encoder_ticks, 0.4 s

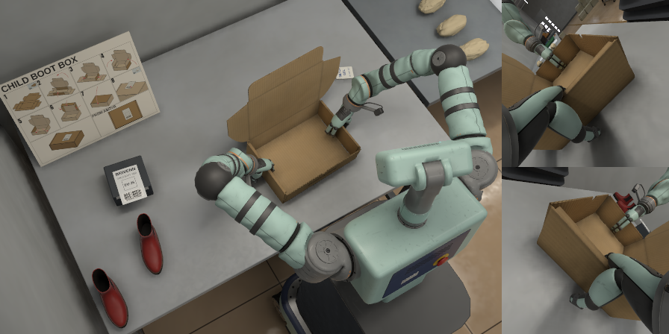R joints 105 48 -134 92 -22 30 79, 471 -160 23, 1 -14 -99, -8 99 -14, 31, tips 13 18 104, 18 61 105, 3 61 105. L joints 105 51 -135 101 -1 18 70, 448 149 24, -1 4 -100, -8 100 4, 31, tips 13 -18 105, 18 -62 106, 4 -62 106. Torso joints 229. Base. Camera -154 592 1696, 35 -23 -91, -49 -87 3
3248,2590,527,3099,1803,2384,2941,31,13,18,104,18,61,105,3,61,105,3246,2633,513,3196,2033,2254,2845,31,13,-18,105,18,-62,106,4,-62,106,229,0,0,2048

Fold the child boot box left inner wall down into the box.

3270,2584,503,3101,1795,2387,2955,20,13,18,104,17,58,105,4,58,104,3240,2623,505,3192,2034,2241,2848,17,12,-17,104,18,-54,104,3,-54,103,229,0,0,2048
